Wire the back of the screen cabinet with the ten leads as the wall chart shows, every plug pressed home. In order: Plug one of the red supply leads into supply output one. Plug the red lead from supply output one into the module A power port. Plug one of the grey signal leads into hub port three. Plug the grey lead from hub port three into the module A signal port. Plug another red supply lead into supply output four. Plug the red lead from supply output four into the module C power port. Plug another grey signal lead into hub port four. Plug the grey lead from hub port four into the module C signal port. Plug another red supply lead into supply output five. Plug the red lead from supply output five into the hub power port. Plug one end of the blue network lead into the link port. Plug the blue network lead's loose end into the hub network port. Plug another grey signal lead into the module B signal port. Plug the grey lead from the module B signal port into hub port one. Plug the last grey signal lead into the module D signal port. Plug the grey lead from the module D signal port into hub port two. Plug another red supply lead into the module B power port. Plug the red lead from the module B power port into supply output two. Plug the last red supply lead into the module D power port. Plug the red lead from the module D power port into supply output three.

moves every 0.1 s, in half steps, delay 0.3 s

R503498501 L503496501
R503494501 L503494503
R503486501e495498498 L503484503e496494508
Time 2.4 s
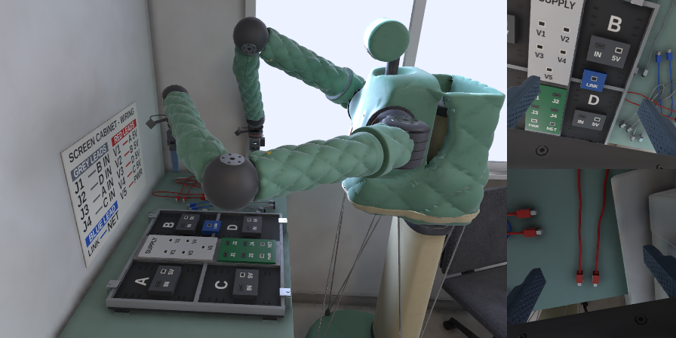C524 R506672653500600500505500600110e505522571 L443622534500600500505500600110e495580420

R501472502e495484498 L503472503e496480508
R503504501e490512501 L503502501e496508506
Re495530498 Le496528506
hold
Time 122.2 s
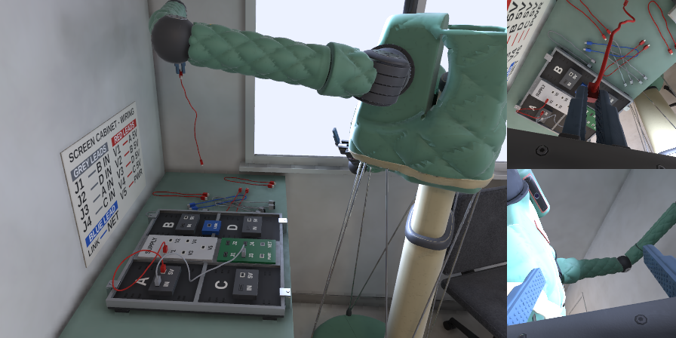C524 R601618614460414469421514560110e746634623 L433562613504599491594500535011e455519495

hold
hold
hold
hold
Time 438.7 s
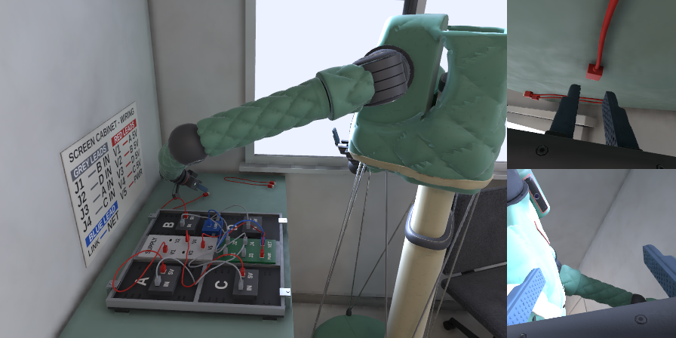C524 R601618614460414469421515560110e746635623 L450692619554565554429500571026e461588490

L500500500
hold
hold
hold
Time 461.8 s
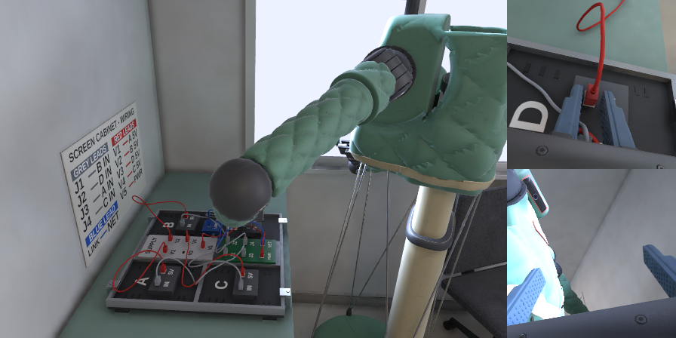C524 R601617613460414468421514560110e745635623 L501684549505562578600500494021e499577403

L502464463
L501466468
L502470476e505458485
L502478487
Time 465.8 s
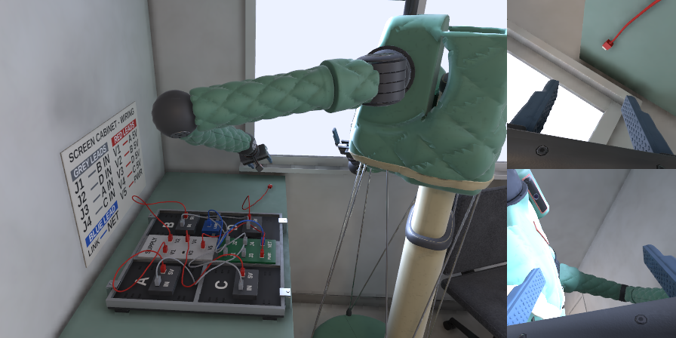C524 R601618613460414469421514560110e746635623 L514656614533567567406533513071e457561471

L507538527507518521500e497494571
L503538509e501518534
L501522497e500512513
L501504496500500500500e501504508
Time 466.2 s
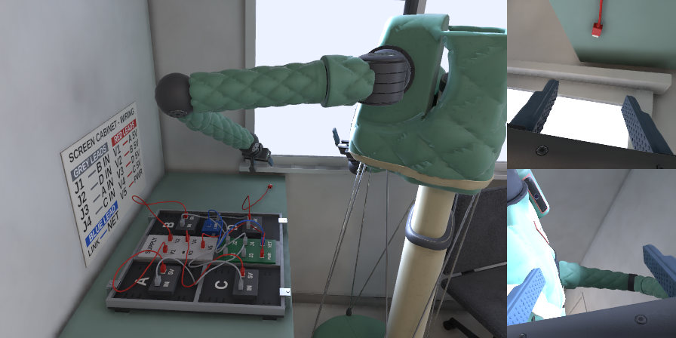C524 R601618614460414469421515560110e746635623 L516662627531569566409502542071e454555494

Le501498508
L501498497
hold
hold
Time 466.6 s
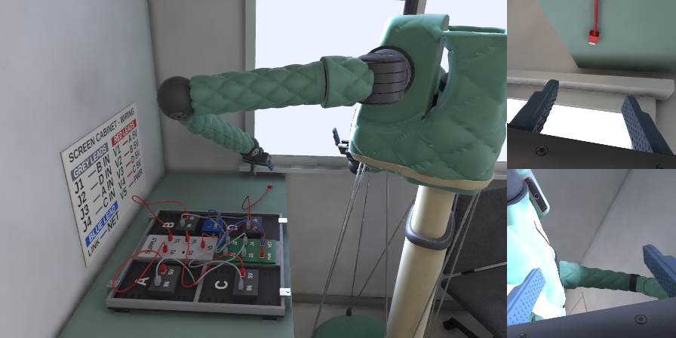C524 R601617614460414469421514560110e746635623 L516666627531569565409500542071e454557498

hold
L501496497
hold
hold
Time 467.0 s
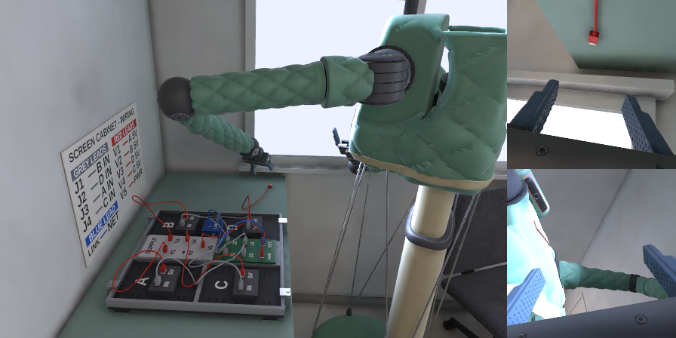C524 R602618614460414469421514560110e746635623 L516667627531569565409500542071e454558498

hold
L510514509511496494460e507554483
L517534524519494487460e515602471
L528566531513504483460e511570537
L535582539504514486478e506520608
L532586544496508501500e511536600
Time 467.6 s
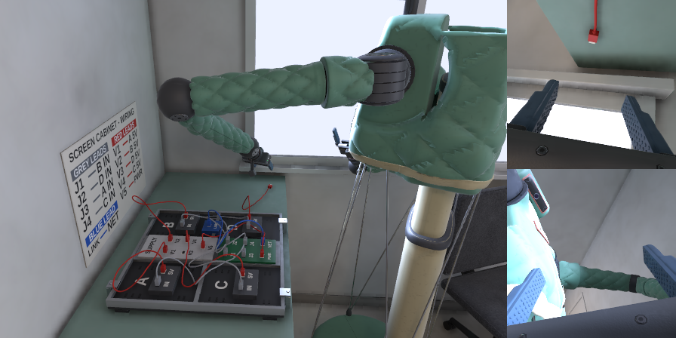C524 R602618614460414469421514560110e746635623 L516667628531567567409501542070e454561496

L526580539492494513500e523584541
L517562526495488515500e525596500
L510542511499490509500e523580488
L503534503
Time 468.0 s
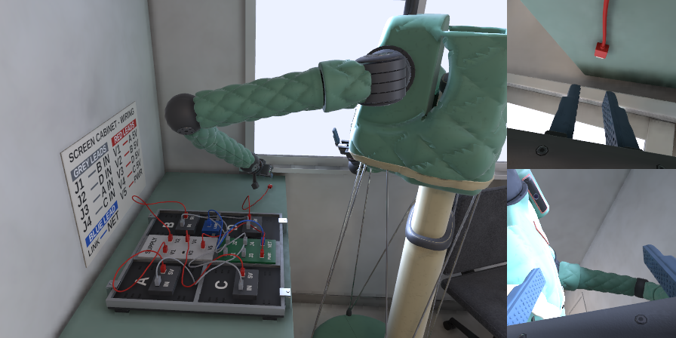C524 R601618614460414469421515560110e746635623 L522683636539562568411506546026e456573508

L503532501
L501518502
L503506501
L500498500
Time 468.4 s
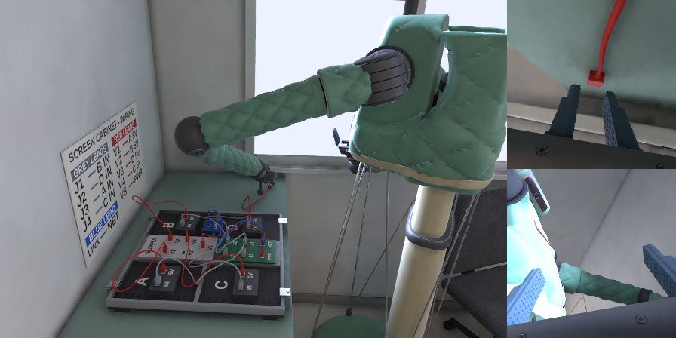C524 R602618614460414469421514560110e746635623 L525694640531566569409501540026e461589508

hold
hold
hold
L501496496
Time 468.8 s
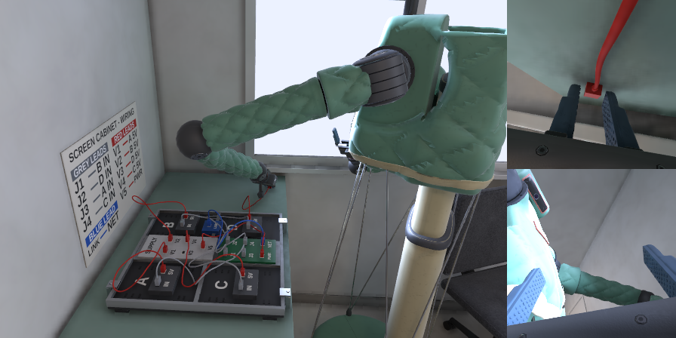C524 R601618614460414469421515560110e746635623 L525697641531566569408501540026e462591508

hold
L501498496
hold
hold
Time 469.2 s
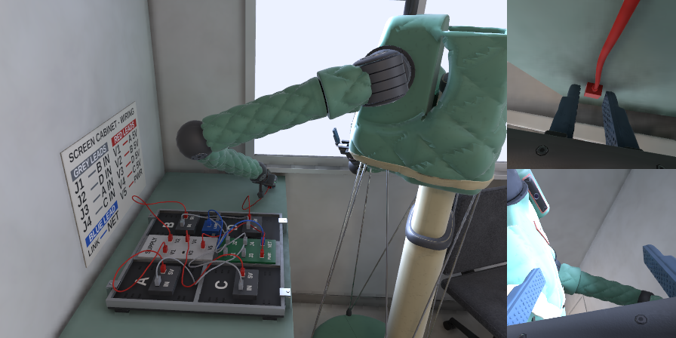C524 R602618614460414469421514560110e746635623 L525696641531566569408500540026e462591508

hold
L501496497500500500474
hold
hold
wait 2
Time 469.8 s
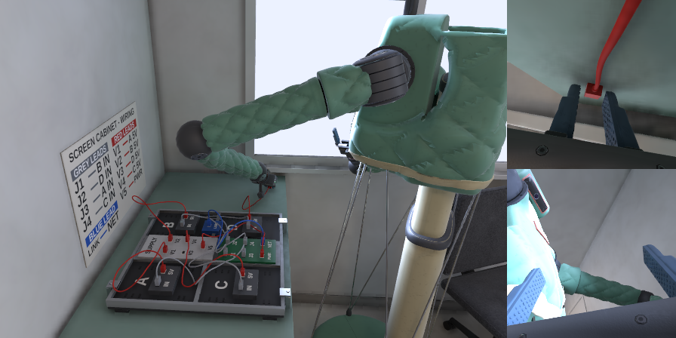C524 R602618614460414469421514560110e746635623 L525696641531566569408501540023e462591508

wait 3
L501478497
L500452494
L497426486
L493414473498498501500e479438471
L478410448492488503500e480436443
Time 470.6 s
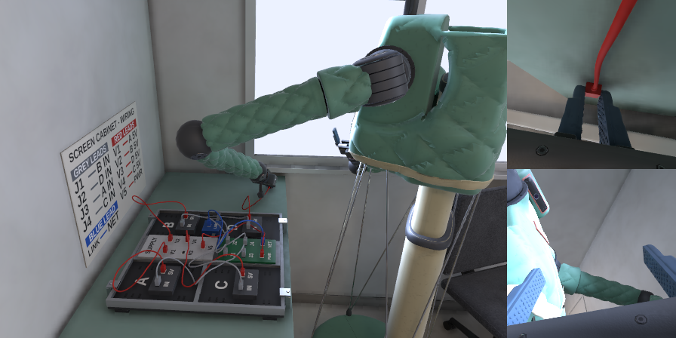C524 R602618614460414469421514560110e746635623 L525695640531566569408501540016e462590508

L459418423483478506500e482432424
L441436402475466509500e488436417
L433456394469460509500e491438420
L429464387464456506500e497442425
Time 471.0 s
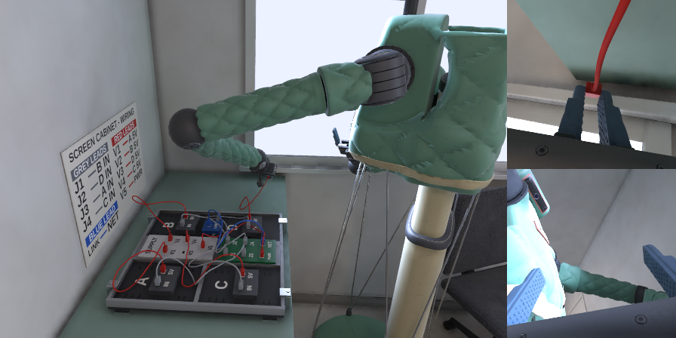C524 R602618614460414469421514560110e746635623 L522680635528568568407501537016e458579500

L430466389463456502500e498436433
L431468388462454501500
L431468386461454499500
L431468382463454496500
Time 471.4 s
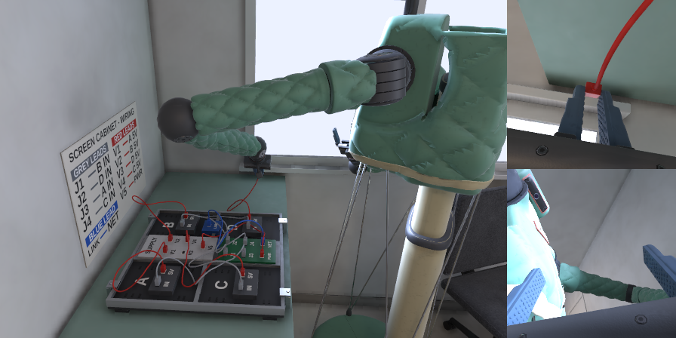C524 R602618613460414469421514560110e746635623 L509669614507581558401500511016e456567482

L434470383463454492500
L436476383464454489500
L435478379463454485500
L437482380464454483500
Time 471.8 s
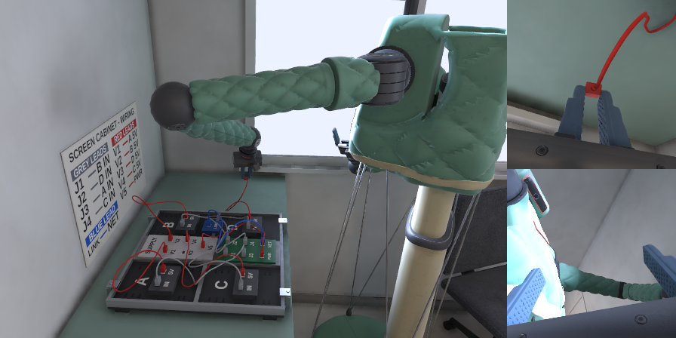C524 R601618614460414469421514560110e746635623 L495662591493593535402500479016e457554467

L435484381466454480500
Re496504501 L440490383469454477500e525476438
L440492383470454474500e528486435
Re496504501 L441496385472454474500e534518427
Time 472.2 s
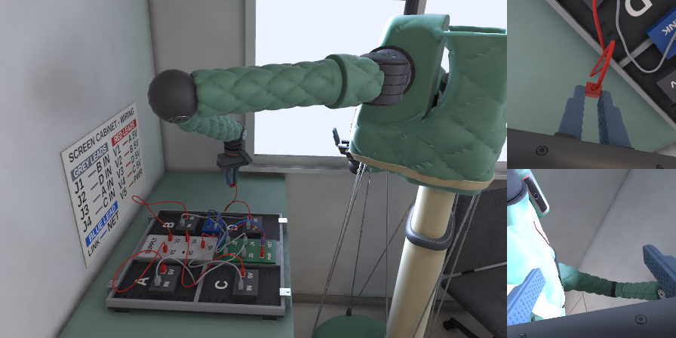C524 R601618613460414468421514560110e746635623 L482658566495599509414501448016e461545452

L442500387476454472500
L443504386479454469500
L442504387481454469500
L443506391482454466500e524506460
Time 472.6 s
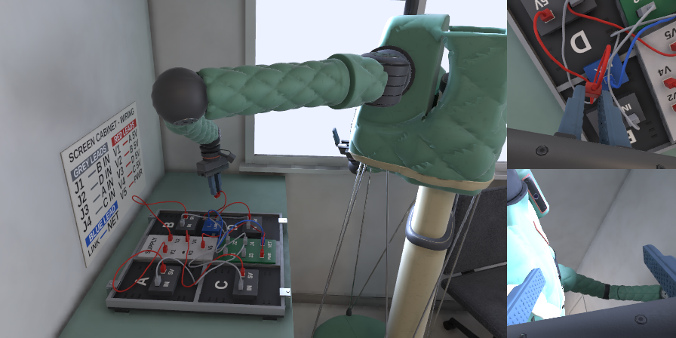C524 R601618613460414468421514560110e746635623 L469657543513599490435501424016e468544437

L446506394486456467500e522510467
L447506398490456465500e521512469
L453512408493460468500e514516480
L464526432494470477500e499520503
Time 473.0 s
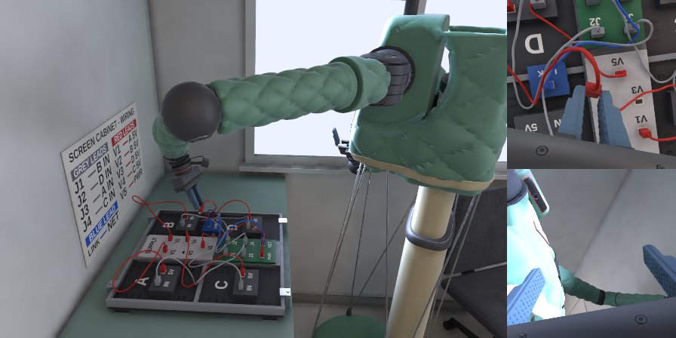C524 R601617613460414468422514560110e746635623 L457658520539591486464501407016e475547425

L479542457497482486500
L492556482498492494500
L498562494
L502558499
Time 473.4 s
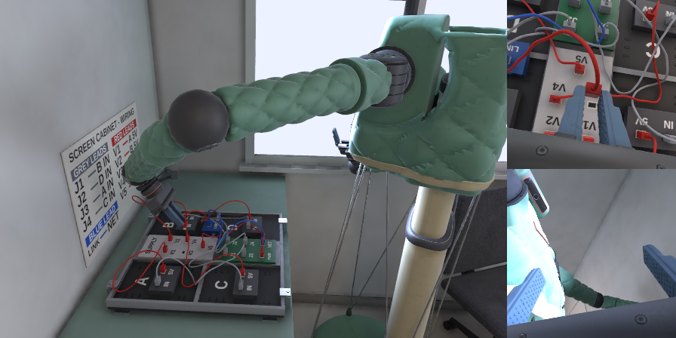C524 R601618613460414468422514560110e746636623 L447662501561579495491501400016e479550420

L502548499e484518527
L504528501
hold
hold
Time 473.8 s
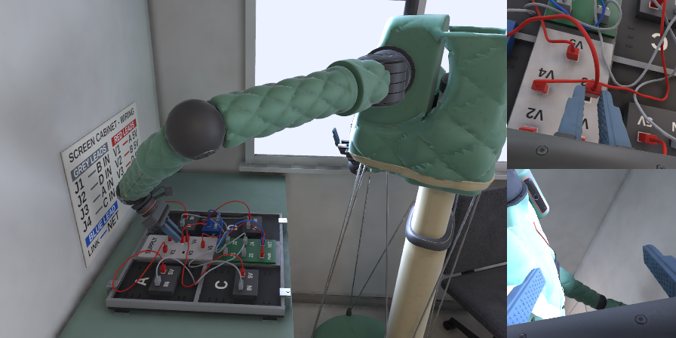C524 R601618613460414469421515560110e746635624 L445674498563577497495500400016e476555424

hold
hold
hold
hold
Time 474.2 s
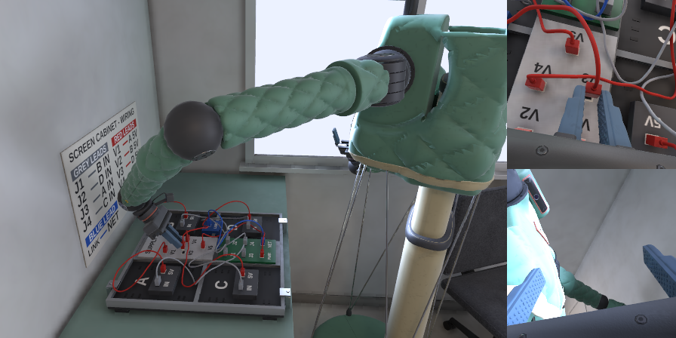C524 R601618613460414468421514560110e746635623 L446678498563578497495500400016e475556425

L502496506
L502496506
hold
hold
L504508501501500515500
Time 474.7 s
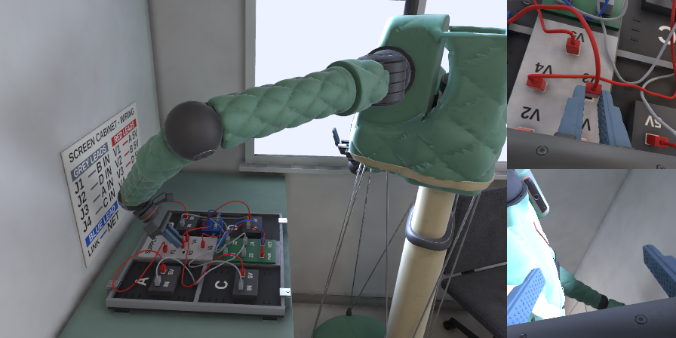C524 R601618613460414468421514560110e746635623 L445678498563578497495500400016e475556426

L506518500501502527500
L506518500502502523500
L504510501501500510500
L506506500
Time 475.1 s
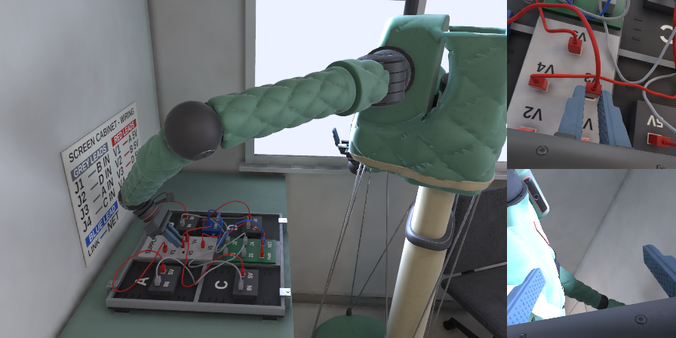C524 R601618613460414469421514560110e746635623 L445679499561580497495500400016e476556425

L511504500499500496500
L510506499498500488500
L506508500499500479500
L503510501499500479500
